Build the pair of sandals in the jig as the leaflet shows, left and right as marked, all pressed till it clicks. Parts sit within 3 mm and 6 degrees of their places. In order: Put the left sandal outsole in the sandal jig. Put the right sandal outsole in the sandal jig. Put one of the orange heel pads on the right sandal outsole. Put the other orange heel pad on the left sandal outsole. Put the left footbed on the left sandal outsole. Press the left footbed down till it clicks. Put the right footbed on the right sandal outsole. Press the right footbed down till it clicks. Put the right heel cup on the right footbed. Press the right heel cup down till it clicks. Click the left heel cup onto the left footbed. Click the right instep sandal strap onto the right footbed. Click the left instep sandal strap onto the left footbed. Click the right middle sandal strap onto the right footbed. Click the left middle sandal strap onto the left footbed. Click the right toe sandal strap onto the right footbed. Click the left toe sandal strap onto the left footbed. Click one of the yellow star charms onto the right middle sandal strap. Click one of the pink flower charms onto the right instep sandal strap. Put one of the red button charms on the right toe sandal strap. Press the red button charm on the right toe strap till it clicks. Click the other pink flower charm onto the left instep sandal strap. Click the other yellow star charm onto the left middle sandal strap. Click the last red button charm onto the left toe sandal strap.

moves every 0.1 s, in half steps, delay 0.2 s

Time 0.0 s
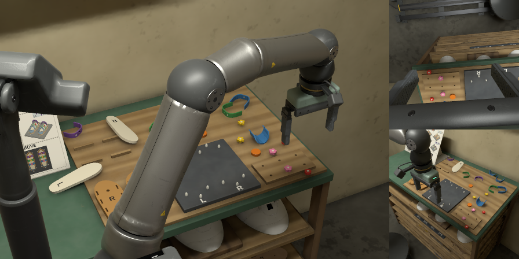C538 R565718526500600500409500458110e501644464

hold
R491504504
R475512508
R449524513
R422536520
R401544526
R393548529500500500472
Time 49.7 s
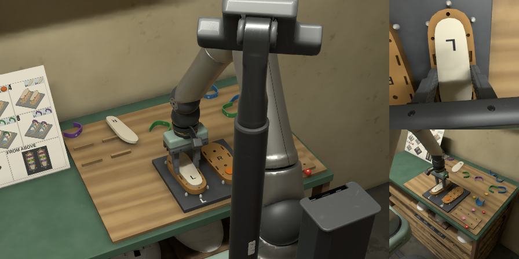C538 R493775561500600500410500457048e527645516

R500502500502500499514
hold
hold
hold
hold
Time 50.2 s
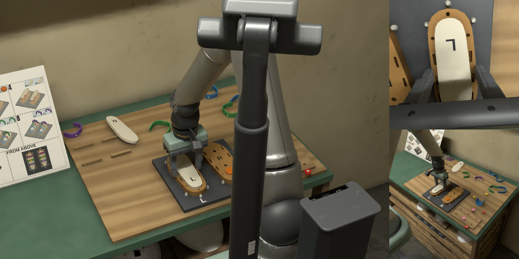C538 R493776561500600501410500457062e527646517

hold
R500478500
R498458501
R492466512499500503500
R479486528
R457494555497496503500
R437492576496494506494
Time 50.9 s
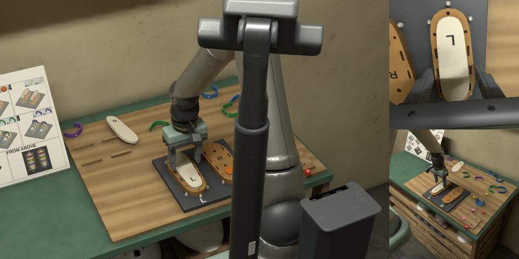C538 R492770563499600501410499457062e528644515

R428492590497494508500
R424490596497494508500
R422490597497494508500e480564570
R420492598497494508500
R422492599497494508500
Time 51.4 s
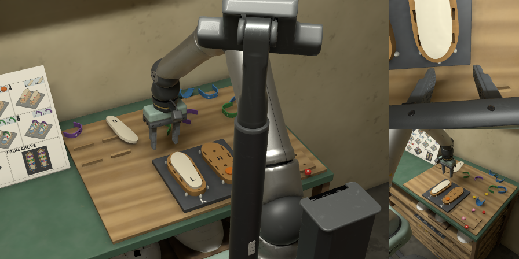C538 R473767585494600496412493452056e522658532

R421492595497494510500
R430492590497494510500
R435492581497494508500
R448494565498496505500
R462498545499498503500
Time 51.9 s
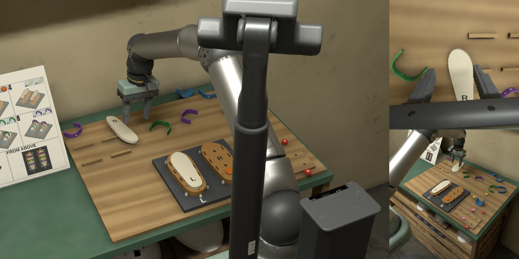C538 R452765610487599491416484448056e511683547

R480496525501498502500
hold
hold
R497510499501500502504
R495524498
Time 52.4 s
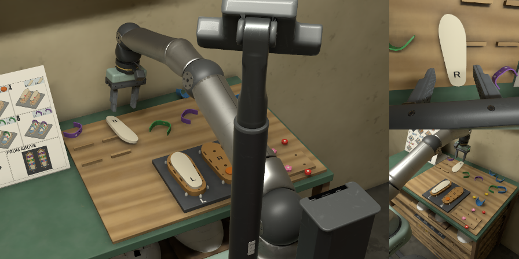C538 R445764618485598490418482446056e505695550

R493542494500498500500
R488554492501496497500
R489552494501496497500
R492542495
R497536497500498500500
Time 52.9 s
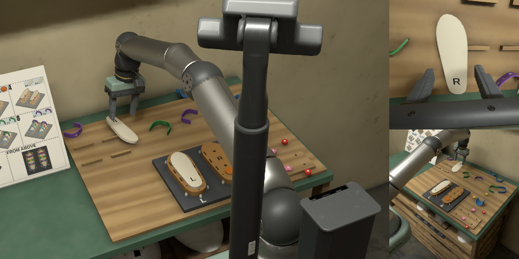C538 R443774617486598490419483445060e503699551

R497530497
R497520497
R497514499
hold
R500502500500500500497
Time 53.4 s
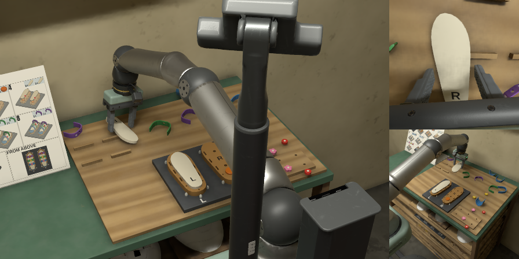C538 R442782616486598490419483444060e502702552

R500500500500500500496
R500500500
R500500500500500500497
hold
R500500500500500500497
